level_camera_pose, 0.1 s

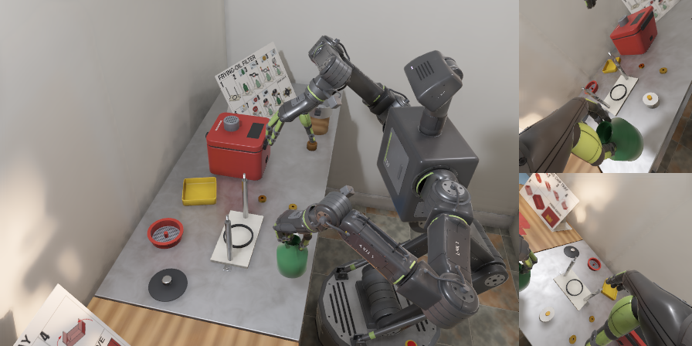R 89 686 955, 0 100 0, -100 0 -6, 96, tips 15 -12 123, 21 106 124, 4 106 125, -13 107 122, -28 104 102. L 88 847 722, 0 100 0, 77 0 -64, 33, tips 14 -22 124, 24 -70 125, 6 -71 126, -10 -43 56, -22 -42 51. Base. Camera 1049, 0 65 76, 100 0 0
R522672489500600500400500494096t500500500i500500500m500500500r500500500l500500500 L522712431500600500577500436033t500500500i500500500m500500500r500500500l500500500 B500500500

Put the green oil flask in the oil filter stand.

L514711440499600500577500436019t503467489i498517495m500517494r500501500
